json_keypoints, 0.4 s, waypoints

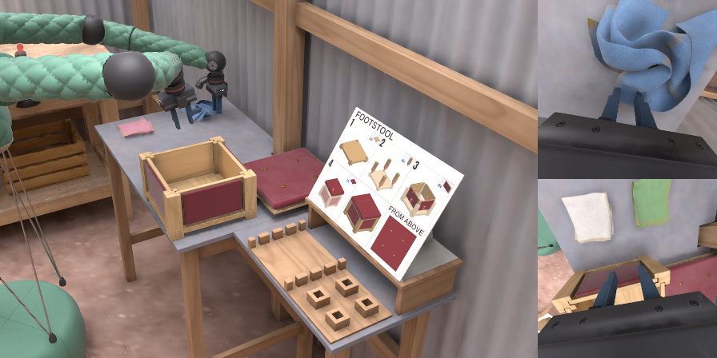R 678 -262 211, 17 0 -98, 98 0 17, 36. L 985 150 17, 1 0 -100, 1 100 0, 25. Base. Camera 43 -1941 1103, 42 74 -53, 87 -49 1
{"right": {"points": [657.2, -263.0, 329.0, 650.4, -262.3, 206.0, 705.7, -262.6, 215.7]}, "left": {"points": [984.1, 149.7, 137.2, 984.9, 172.2, 17.2, 984.6, 127.2, 17.2]}, "base": [0.0, 0.0, 0.000]}

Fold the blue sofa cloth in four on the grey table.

{"right": {"points": [656.5, -262.5, 328.3, 650.3, -261.9, 205.2, 705.6, -262.2, 215.3]}, "left": {"points": [984.0, 150.6, 131.0, 984.4, 171.0, 10.9, 983.7, 129.1, 11.1]}, "base": [0.0, 0.5, 0.000]}
